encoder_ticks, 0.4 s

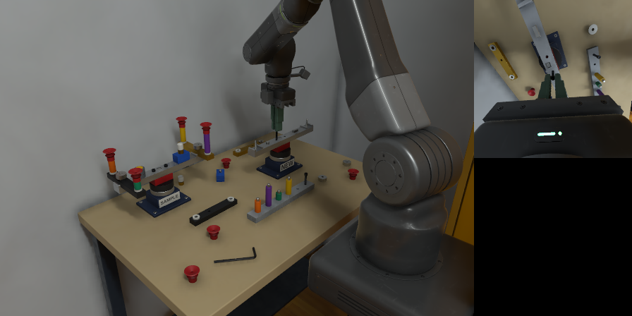R joints 17 42 83 0 55 -91, 538 -211 949, 0 0 -100, -96 27 0, 8. Torso joints 487. Base. Camera -165 622 1380, 65 -62 -44, -70 -72 -2
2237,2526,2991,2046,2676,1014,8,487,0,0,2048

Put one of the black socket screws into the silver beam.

2236,2537,2996,2046,2661,1015,0,487,0,0,2048
